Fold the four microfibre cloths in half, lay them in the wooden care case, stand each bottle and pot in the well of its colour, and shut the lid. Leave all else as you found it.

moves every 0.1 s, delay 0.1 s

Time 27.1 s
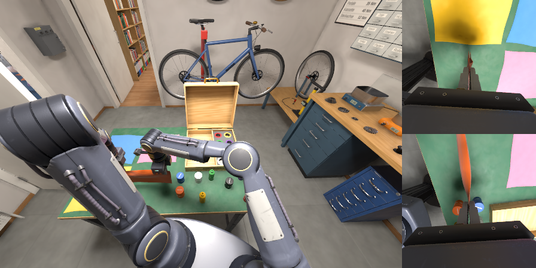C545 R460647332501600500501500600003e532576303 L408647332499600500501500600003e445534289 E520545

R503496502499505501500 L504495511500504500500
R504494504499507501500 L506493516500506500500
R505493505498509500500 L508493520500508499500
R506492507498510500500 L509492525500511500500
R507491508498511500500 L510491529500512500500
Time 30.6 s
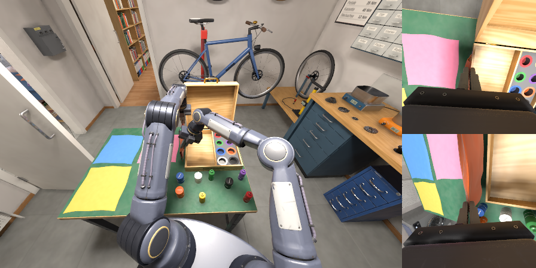C545 R480639365453588498588547503003e563580309 L478638417499599512600500504003e475562333 E520545

R515509500500500500500 L516509499
R511508498 L511508499500501500500
R507505498 L506505498
Le505504501
hold
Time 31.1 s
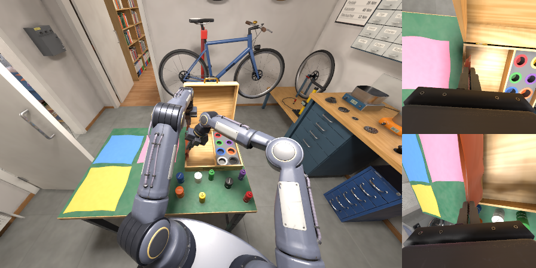C545 R485643365453588498588547503003e567581309 L484642417500599512600500503003e478564334 E520545

hold
L501499499
hold
L501499498
L502498498
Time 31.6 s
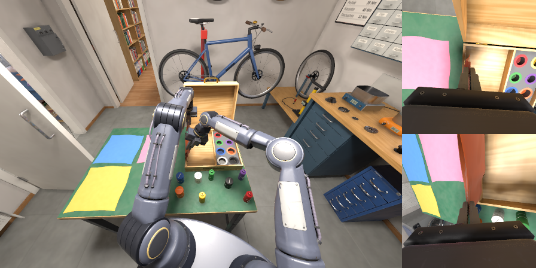C545 R485642365453588498588547503003e567581309 L484642417500599512600500503003e479564334 E520545

hold
hold
L500499498
hold
hold
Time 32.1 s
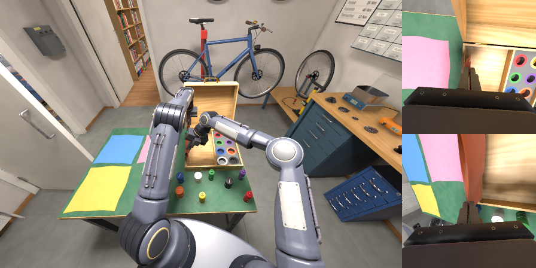C545 R485642365453588498588547503003e567581309 L484642417500599512600500503003e479564334 E520545

hold
hold
hold
hold
hold
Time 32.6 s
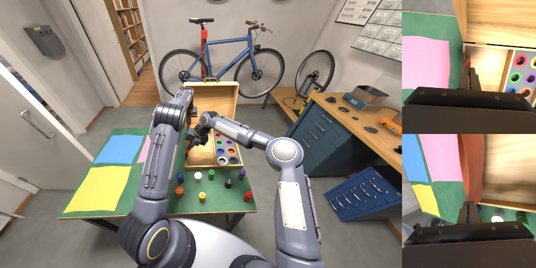C545 R485642365453588498588547503003e567581309 L484642417500599512600500503003e479564334 E520545

hold
hold
hold
hold
hold
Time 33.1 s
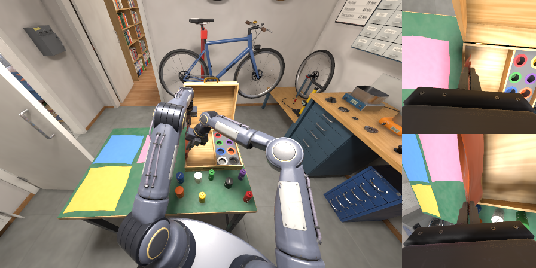C545 R485642365453588498588547503003e567581309 L484642417500599512600500503003e479564334 E520545

hold
R503503499500501500500 L503503498
R505507500 L505507498
R508511500 L507512499
R510514500 L508515499
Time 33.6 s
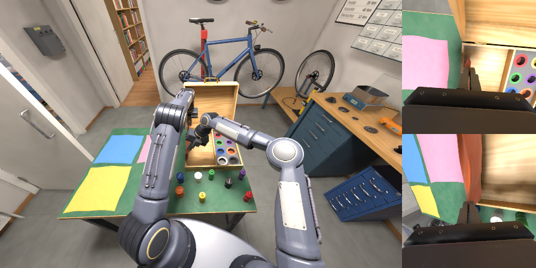C545 R487645366453588499588547502003e568582310 L486645417500599512600500503003e480565334 E520545

R510516499 L509516499
R510516498 L510515499500499501500
R511515499 L511515499500499503500
R511515499 L511514499501500504500
R513514499 L513514499500500504500
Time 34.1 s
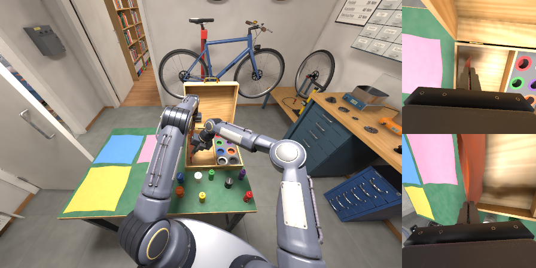C545 R492654366453588499588547502003e572585310 L491654417496599512600504504003e485570336 E520545

R514513499500500501500 L513512499500500504500
R514512499 L514512499500500504500
R514512499500500501500 L515512499500500504500
R514512499 L514512499500500505500
R514513499500500501500e512512501 L513512499500500505500
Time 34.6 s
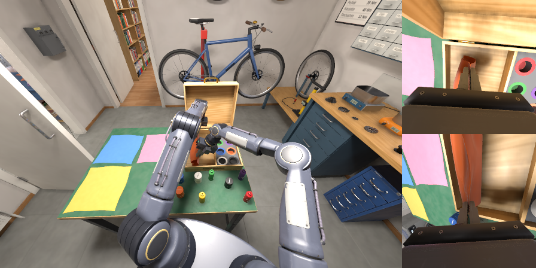C545 R500662366452588499588548502003e578588310 L498662418488599511599512504003e492577338 E520545

R514513499e513513500 L514512499500501504500
R514513499500500501500 L514512499500500504500
R514512499500500501500 L513512499500500505500
R514512499 L513513499501500505500
R514513499 L514513499501500504500
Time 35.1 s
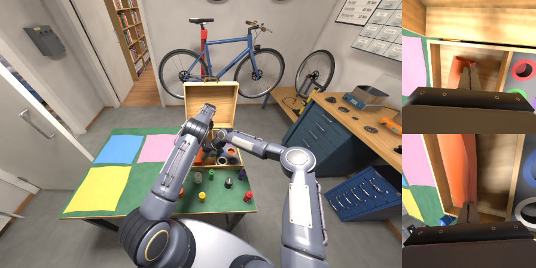C545 R507669366450587498587550502003e584594310 L505669418479597512598520504003e499587338 E520545

R513513499 L514512499500500503500
R511510500 L511509499500500502500
R508507500 L507507499500500502500
R505503499 L504503499
hold
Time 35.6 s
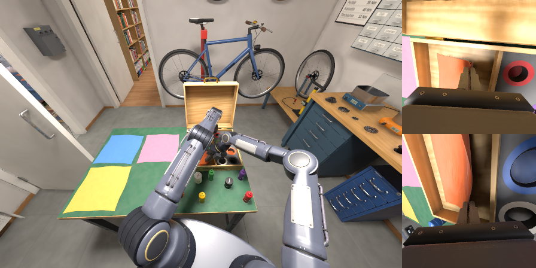C545 R512674366450587498587550502003e587596309 L511674418475596511597524504003e502595339 E520545

hold
hold
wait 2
R499499500 L498499498
hold
R499499499
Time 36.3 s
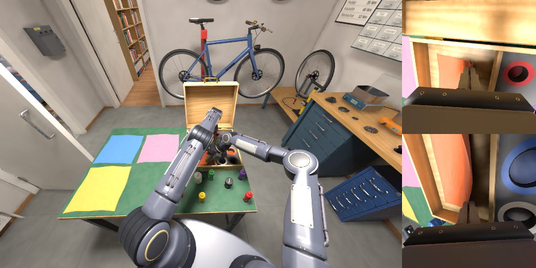C545 R512674367450587498587550502003e587596309 L510674418475596511597524504003e502594339 E520545

hold
hold
R500499499501500501517 L500499499500500500517
hold
R500499499500500500500
hold
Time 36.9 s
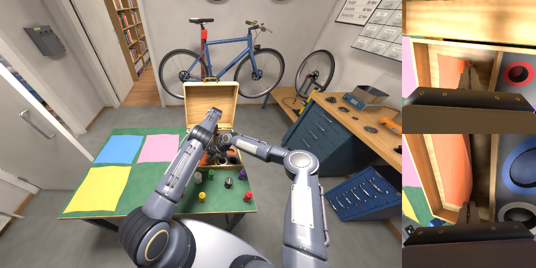C545 R512674367450586499586550503018e588596309 L510674418475596511597524504006e502594339 E520545

hold
hold
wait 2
R503494499 L502494498
R505489499 L504489498
R507483499 L506483498
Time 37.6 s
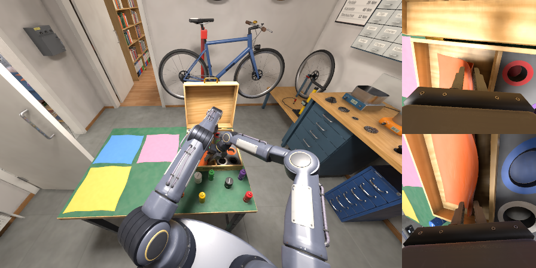C545 R513672367450587499586550503020e588595309 L511672418475596511597524504020e502594339 E520545

R507480498 L505479498500500499500
R507476498500500499500 L504476497500500497500
R507475498 L502474496500501495500
R505473498500499499500 L500473494500501495500
R505472499500499499500 L498472494501500494500
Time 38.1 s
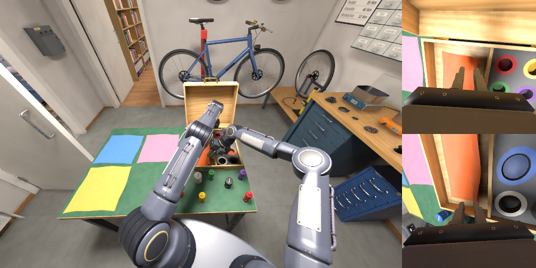C545 R517659366451587499587549503020e590587306 L513659417481598511598519503020e500584337 E520545

R504471499500500498500e500489496 L497471493501500494500
R503470498 L496470491500500495500
R502473498500500499500 L495473491500500495500
R501478498 L495479493500500496500
R500488499 L496488496
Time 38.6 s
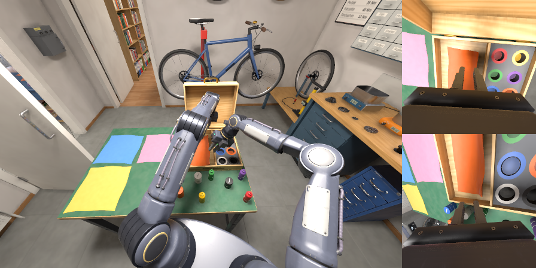C545 R518645366453588499588547503020e590581303 L511645414491599512600509503020e495570332 E520545

hold
hold
hold
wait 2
L500499498 B499503502
B497513509
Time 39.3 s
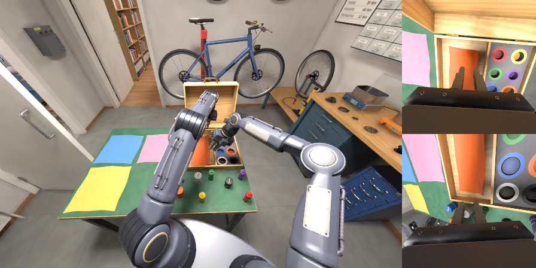C545 R518644366453588498588547503020e589580303 L510645413491599512600509503020e494570332 E520545

R499499499 B493526518
R496499500500500499500 B489539527
B487548533
B485556539
B484559541
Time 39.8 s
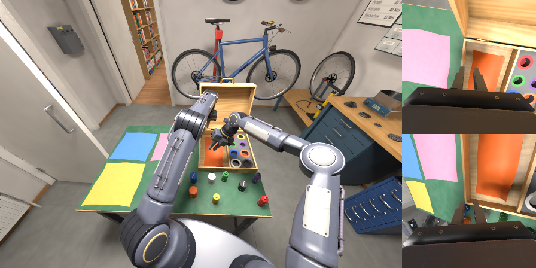C545 R518644366453588498588547503020e584580305 L510644413491599512600509503020e489569332 E520545

B484557540
B485552537
B487545532
B490535524
B494522515
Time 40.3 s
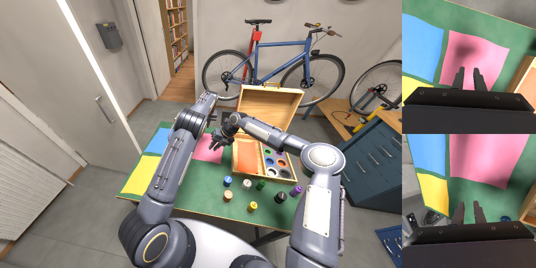C545 R519644366453588498588547503020e589580303 L511644413491599512600508503020e494569332 E520545

B498510507
B501508507
B503519514
R496500499 B503534523
B504547532
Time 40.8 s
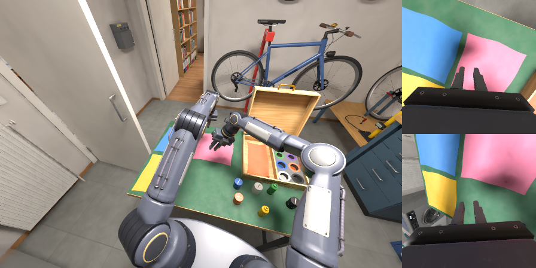C545 R518644367453588499588547503020e584580306 L510644414490599512600509503020e490570334 E520545

B504555538
B504559542
B504561544
B504560543
B504557540
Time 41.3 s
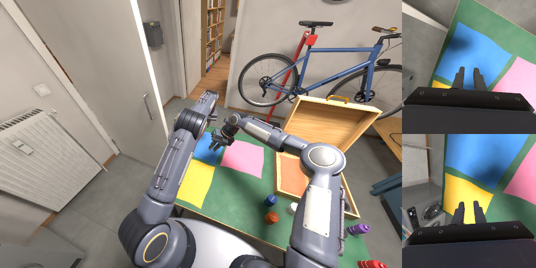C545 R518644366453588498588547503020e586580305 L510644413491599512600509503020e491569333 E520545

B504549535
B503538528
B502526519
B501512509
hold
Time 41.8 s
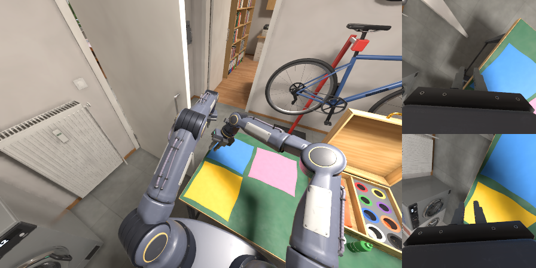C545 R519644366453588498588547503020e591580302 L511644413491599512600508503020e496569331 E520545

hold
hold
hold
hold
hold
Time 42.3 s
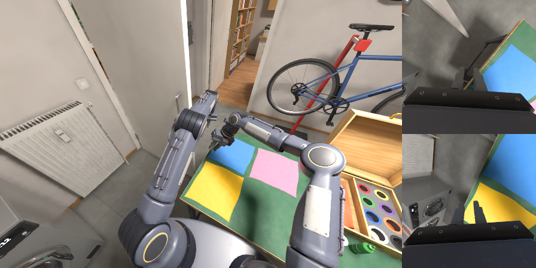C545 R518644366453588498588547503020e590580303 L510645413491599512600509503020e495570332 E520545

hold
R504499498500502499540 L501499498500503500540
R509499497499505499500 L502499498499505500500
R513500496498508498500 L504499498499507500500
R516500495498509498500 L505500498499509500500
